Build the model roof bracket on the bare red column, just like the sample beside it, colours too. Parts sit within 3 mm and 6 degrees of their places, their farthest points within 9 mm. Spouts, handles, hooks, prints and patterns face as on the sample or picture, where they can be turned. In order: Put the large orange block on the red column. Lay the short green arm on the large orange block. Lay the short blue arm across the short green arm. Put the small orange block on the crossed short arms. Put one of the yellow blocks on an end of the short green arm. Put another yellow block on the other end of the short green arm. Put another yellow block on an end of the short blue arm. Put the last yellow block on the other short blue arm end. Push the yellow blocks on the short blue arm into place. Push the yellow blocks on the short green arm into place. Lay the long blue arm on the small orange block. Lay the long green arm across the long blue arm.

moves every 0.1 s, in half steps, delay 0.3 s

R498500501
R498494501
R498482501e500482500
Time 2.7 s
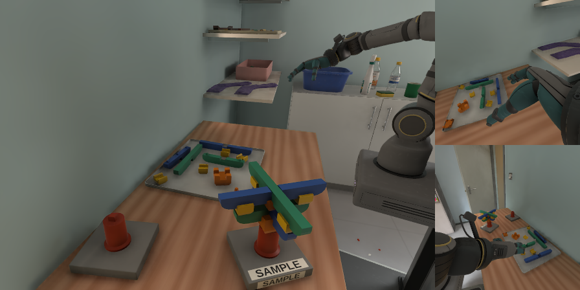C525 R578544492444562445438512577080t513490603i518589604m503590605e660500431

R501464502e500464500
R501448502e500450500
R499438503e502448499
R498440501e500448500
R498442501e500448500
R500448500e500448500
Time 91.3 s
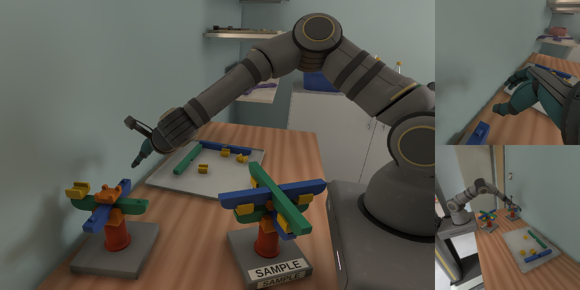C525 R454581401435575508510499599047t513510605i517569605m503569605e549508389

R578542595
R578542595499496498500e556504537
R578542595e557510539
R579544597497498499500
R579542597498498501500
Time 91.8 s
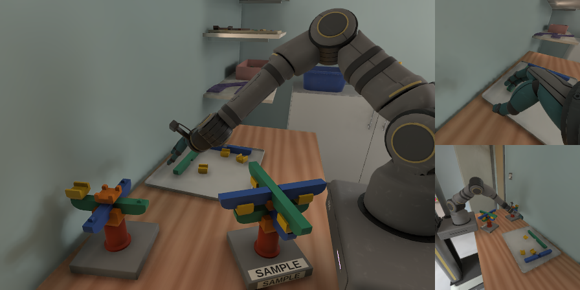C525 R471591422435575506508499600047t513510605i517569605m503569605e561506397

R578542595500496500500
R577542593500496500500
R575538588
R563534574500498500500e549530527
R548524557e539526521
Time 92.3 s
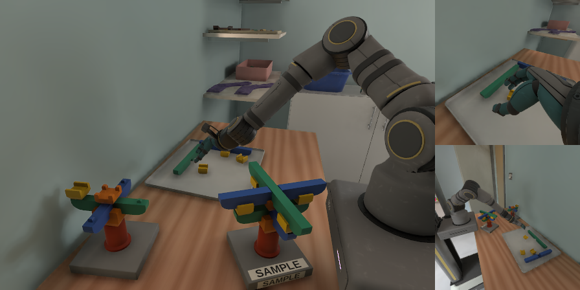C525 R488600443435576504505500600047t513510605i517569605m503569605e573510404

R528514533e524518513
Re512508505
hold
hold
hold
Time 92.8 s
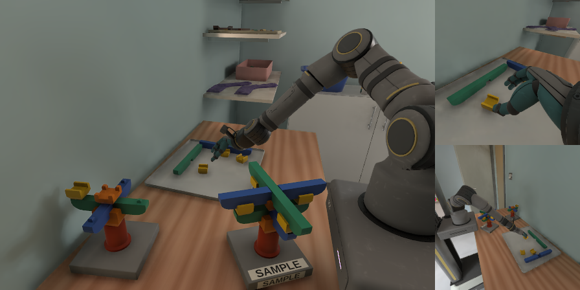C525 R498605455435576503504500600047t513510605i517569605m503569605e581515408

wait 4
R497500499
hold
hold
hold
R500500500
hold
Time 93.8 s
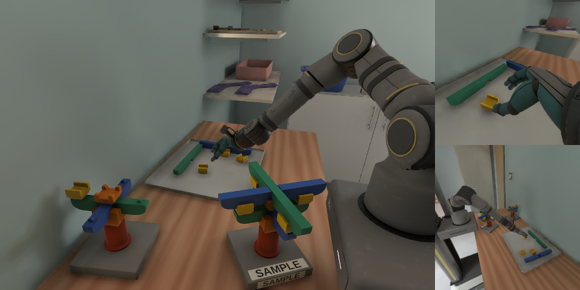C525 R498605454435576503504500600047t513510605i517569605m503569605e580515409

hold
R480520501
R461540502
R450554502
R454554502t500504500i500497500m500497500
R470548502t500506500i500495500m500495500
R482540500t500506500m500495500
R491526500t500505500i500495500m500495500
Rt500504500i500495500m500495500
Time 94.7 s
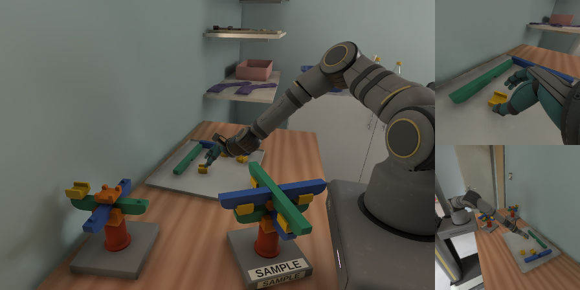C525 R490614455435576503504500600044t513511605i517568605m503568605e573525411

Rt500504500i500495500m500495500
Rt500504500i500495500m500494500
Rt500501500i500499500m500499500
Rt500508498i500496499m500498499
Rt501515496i500492498m500496498
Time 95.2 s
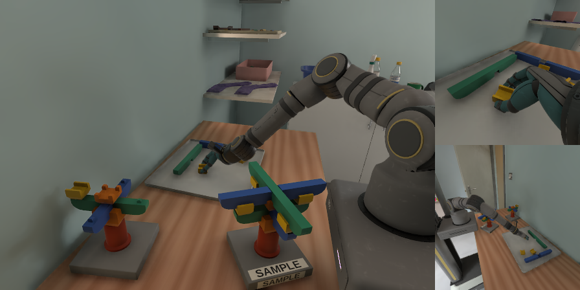C525 R488619455435576503504500600031t513517605i517561606m503561606e571528411

Rt501519495i500489497m500494498
hold
Ri500488497m500493498
hold
R500494500
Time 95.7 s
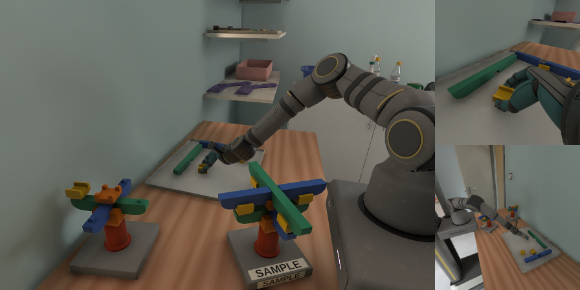C525 R488619455435576503504500600029t513518604i518560605m503560605e571528411

R498468496
R496438487
R486420458499502498500e499428476
R476420429e491426469
R469428406
R467434396500502500500
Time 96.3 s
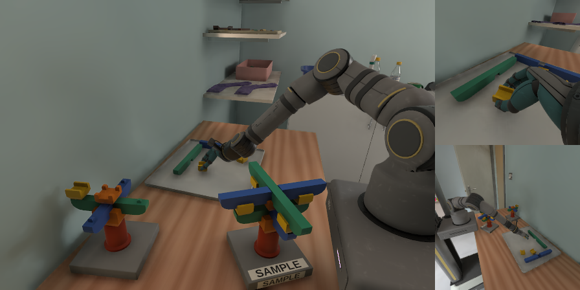C525 R488612454435576503504500600028t513518604i518559605m503560605e572521409

R467440392
R463442389500502500500
R464448386500502500500e472458458
R462450387500502500500e472466460
R464454386500502500500e470474461
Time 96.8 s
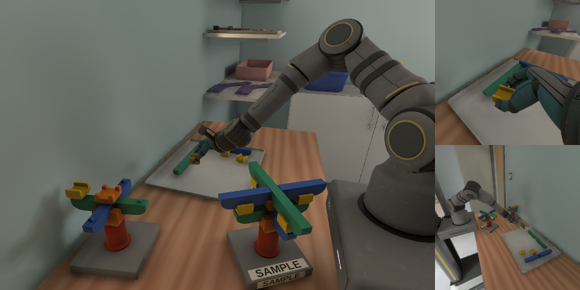C525 R481597433435576504506500600028t513518604i518559605m503560605e567507400

R463456384500502500500e465478461
R462458383500502500500e463484460
R462458383500502500500e460488460
R463460384e460492460
R463460384499502498500e457496459
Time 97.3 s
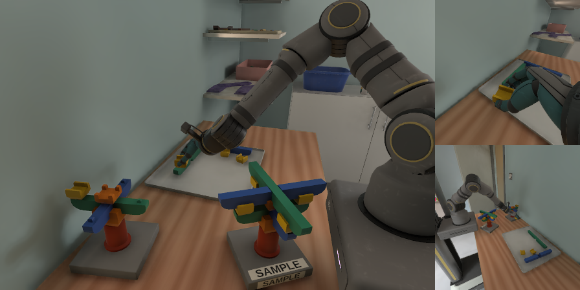C525 R473586408435576506508500600028t513518604i518559605m503560605e560501391

R461460385500504500500e455502458
R463460384e452506457
R464466386e451512455
R467474392500502500500e451516455
R473494418
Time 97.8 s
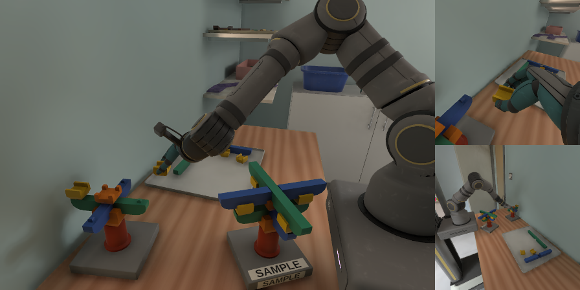C525 R465578382435576507510499599028t513518604i518559605m503560605e551500382

R482512446
R492518475
hold
hold
hold
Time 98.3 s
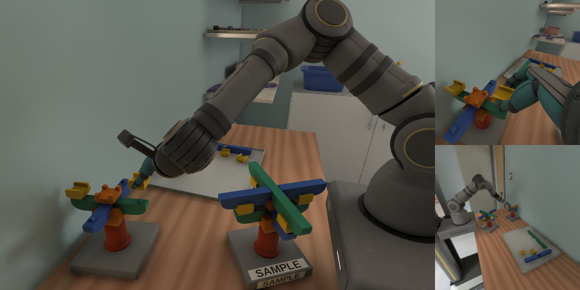C525 R459575363435576508512499599028t513518604i518559605m503560605e542504375

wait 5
R500498504
hold
hold
hold
Rt502518496i499488497m501493498
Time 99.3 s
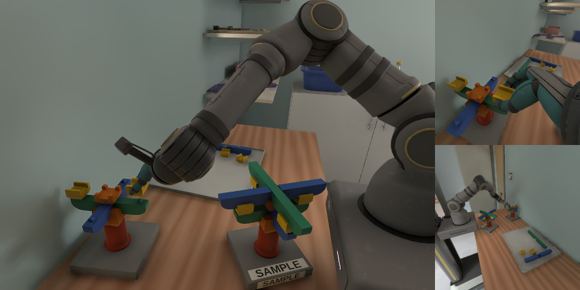C525 R459576363435576508511499599028t513518604i518559605m503560605e542504375

hold
hold
R500514500
R500526500500502500500
R500532500
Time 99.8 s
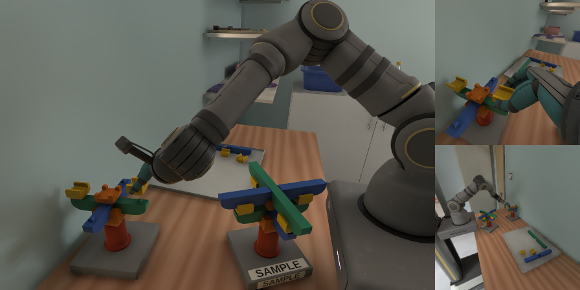C525 R459576363435576508511499599028t513518604i517559605m504560605e542504375

R500526500
R500516500
hold
hold
hold
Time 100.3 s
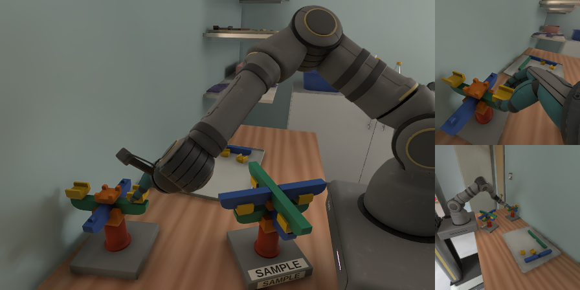C525 R459581363435576509512499599028t513518605i517559605m504560605e539507375

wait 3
Rt501509498i500494499m500496499
R501500502499500498500t500501500i500499500m500499500
Rt500499500i500501500m500501500
Rt500499500i500502500m500502500
R500498500t500499500i500502500m500503500
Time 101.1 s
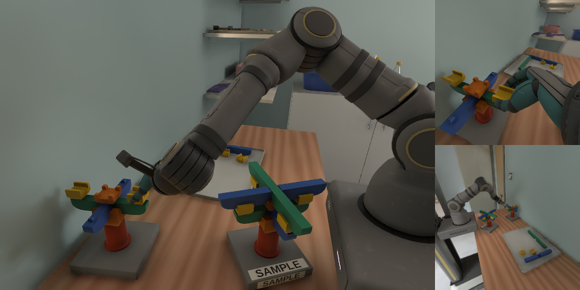C525 R459582363435576509512499599030t513517605i517560605m504560606e539507375

Rt500498500i500503500m500503500
R500498500499500498500t500493500i500507500m500507500
R501494502
R502468504
R505440511500496500500t500498500
R524436535500486500500e562448525
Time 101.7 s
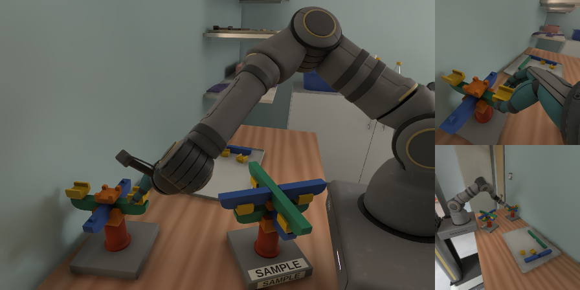C525 R459582363436577508512499599041t513512605i517566605m504566606e539507375

R549456563500476500500e590438543
R568488589500466500500e609440549
R577514598500462500500e614448542
R578532600501460497500t500501500e611460535
R578538600501460497500e604474531
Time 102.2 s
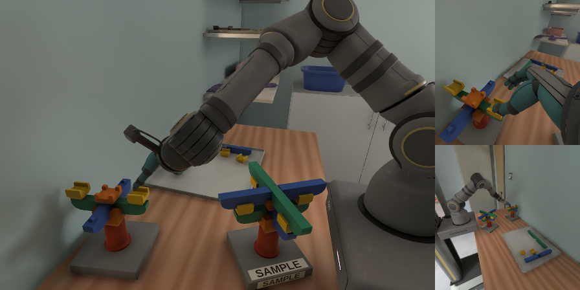C525 R464572369436577502503500600047t513509605i517569605m504569606e554496381

R578540600499460498500e599488534
R578542600499460498500e598506545
R577546598499462498500e599526556
R577548598499462498500e603546565
R575550597499462498500e608564565
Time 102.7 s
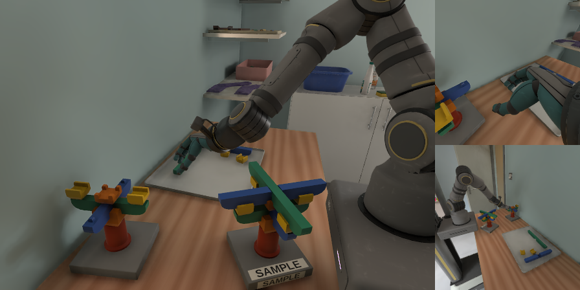C525 R481579390439577483473499596046t513510605i517569605m504569606e576491389

R574550595500462500500
R570554592500462500500
R568554587502466499500
R556548573502470499500
R543536555502478499500
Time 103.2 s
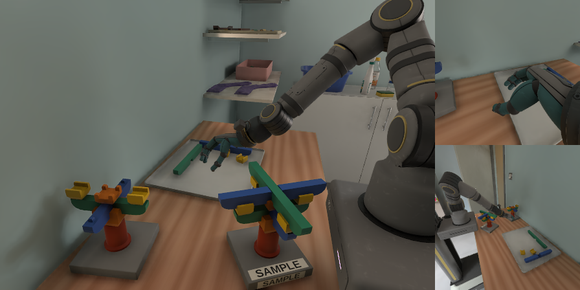C525 R498589410447578466446500584046t513510605i517569605m504569606e599505402

R523522533500486500500
hold
hold
hold
hold
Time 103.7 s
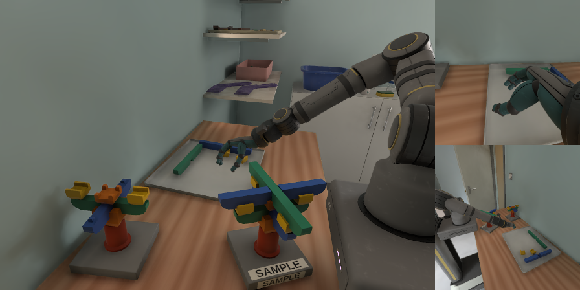C525 R508598423454578457432500573046t513510605i517569605m504569606e609518406

hold
hold
R498500496
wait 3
R498498501
B500493500
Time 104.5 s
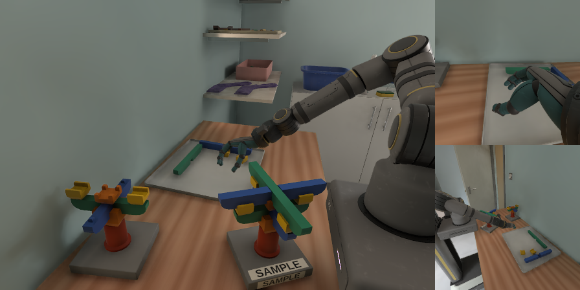C525 R508598423454578457432500573046t513510605i517569605m504569606e609518406

B500480500
B499465500
R501502506 B499453499
B499444499
B499438499
B499436500
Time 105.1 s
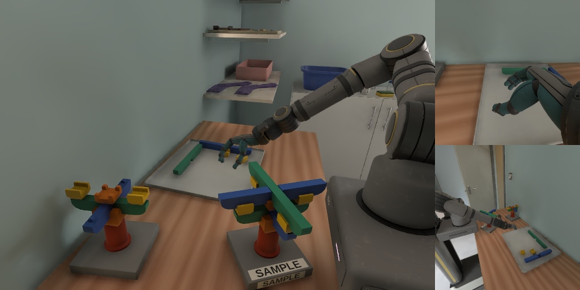C525 R511598432454578457432500573046t513510605i517569605m504569606e613517418

B499439500
B499445500
B499454499
B499466499
B500481500
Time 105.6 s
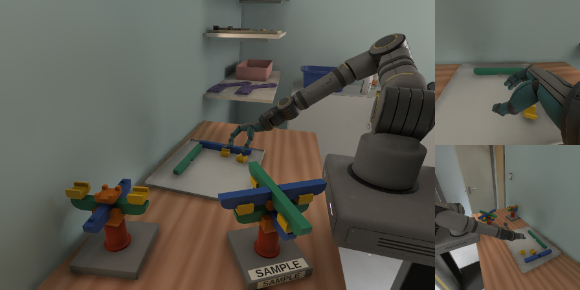C525 R520598463454578457432500573046t513510605i517569605m504569606e622517448

hold
hold
hold
hold
hold
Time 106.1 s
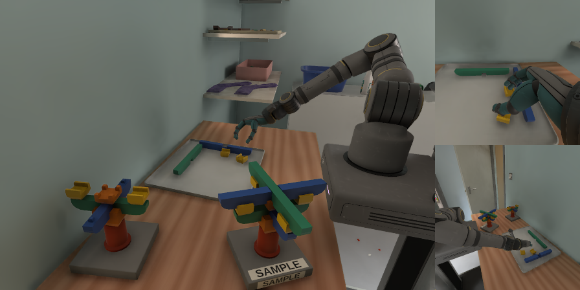C525 R524598475454578457432500573046t513510605i517569605m504569606e625517457

hold
R515516522500490500500
R531530540500480500500
R540540554500476500500
R536536547500478500500
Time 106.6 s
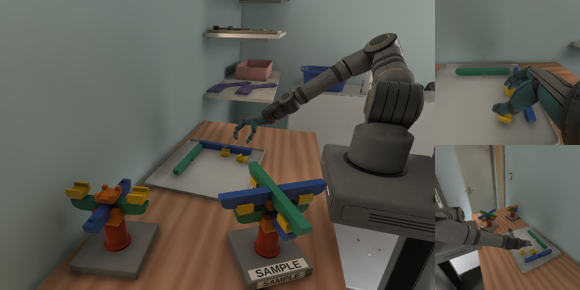C525 R524598474454578457432500573046t513510605i517569605m504569606e626518457

R524524531
hold
hold
hold
hold
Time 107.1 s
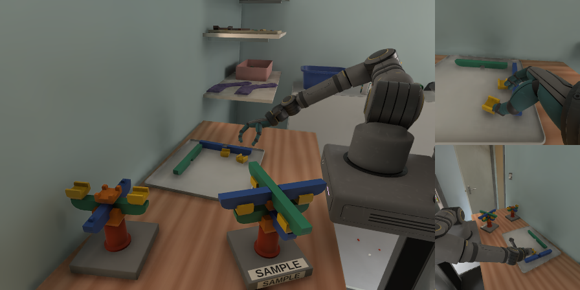C525 R531605483461578451422500562046t513510605i517569605m504569606e630529459

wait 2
R486520485
R476540469
R469554460
R472554465t500503500i500497500m500497500
R480550477t500505500i500495500m500494500
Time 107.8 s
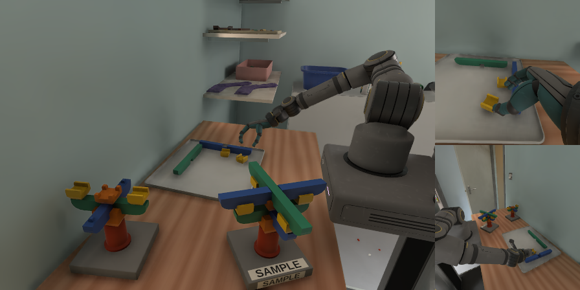C525 R530608481461578451422500562046t513510605i517569605m504569606e628531460

R487542487
R495526494501502497500t500505500i500495500m500494500
Rt500504500i500495500m500494500
Rt499504500i500495500m500494500
R500500500500500500500t499502500i500494500m500497500
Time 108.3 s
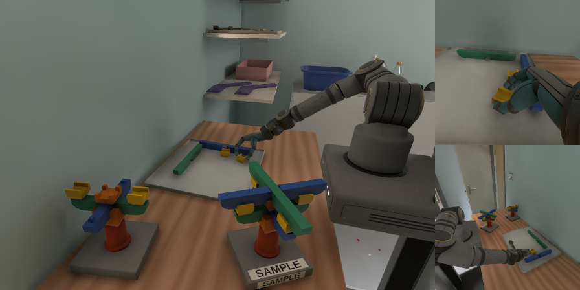C525 R526618476461578451422500562036t513515605i517564605m504563606e625537462

Rt499500500i500494500m500500499
Rt500506499i500497499m500497499
Rt501513497i500494498m500495498
Rt502520495i500491497m500493498
Rt501520495i500490497
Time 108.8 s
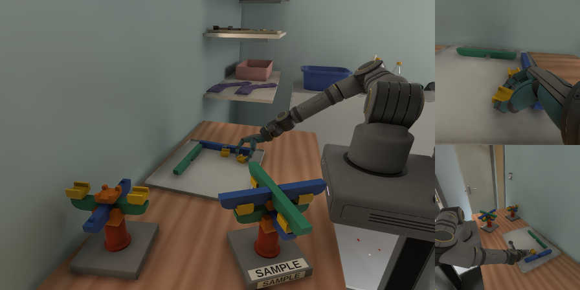C525 R526618476461578451422500563031t513515605i517558606m504559605e625537462

Ri500489497m500492498
hold
R497494499
R494468496500498500500
R487440487
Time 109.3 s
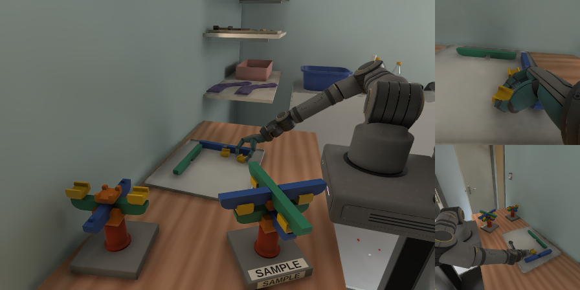C525 R526618476461578451422500563028t513517604i518558605m503559606e625537462

R465432461500494500500
R442440433500490500500
R422452414500486500500
R416458407500484500500
R416462406500484500500
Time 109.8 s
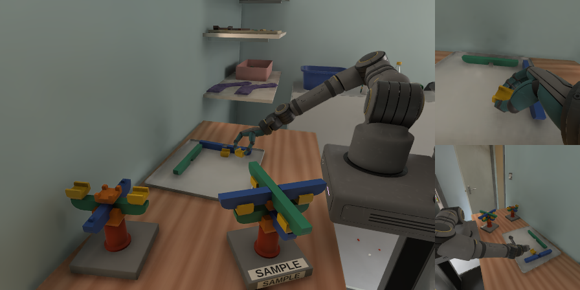C525 R521608471463578450420500560028t513517604i518558605m503559606e622528462

R417462405500484500500
R416462406500484500500
R416462406500484500500
R416462406498484501500
R416462406499484503500
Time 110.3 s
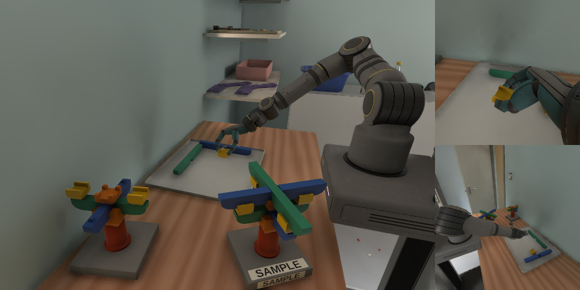C525 R503599450469578446414500550028t513517604i518558605m503559606e604518461

R417464405501484502500
R416462407500484500500
R417462405500484500500
R416462407500484500500
R417462405500484500500
